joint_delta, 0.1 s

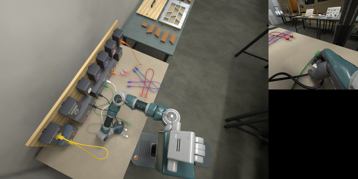R joints 78 20 -122 87 -78 101 79, 372 -164 18, 4 -63 -78, -100 -6 0, 9, tips 16 29 124, 16 63 125, 6 43 75, -10 40 66, -21 39 59. Torso joints 777. Base. Camera 318 34 1211, -2 -40 -91, -98 -16 9

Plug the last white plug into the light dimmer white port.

R502511508514511492523501t498499500i498502500m500500500r500500500l499500500 B500500500
